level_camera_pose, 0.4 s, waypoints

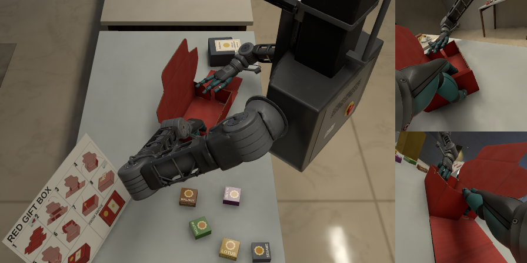R 92 1399 1362, -33 88 -34, -74 -47 -49, 0, tips 47 105 76, 27 143 96, 5 78 124, -17 148 93. L 21 1381 1102, 22 97 0, -35 8 -93, 14, tips 16 -35 122, 21 -64 125, 4 -65 124, -12 -66 121. Base. Camera 1416, 1 77 64, 100 -1 0
R523850590467588466426453451000t500500500i500500500m500500500r500500500 L505845526522597500465508407014t500500500i500500500m500500500r500500500 B500500500

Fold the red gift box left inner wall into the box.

R525853589468589468426455450000t505496504i500500501m500501500r500497504 L506846525524597499465508407000t501477490i499518493m500507497r500503500
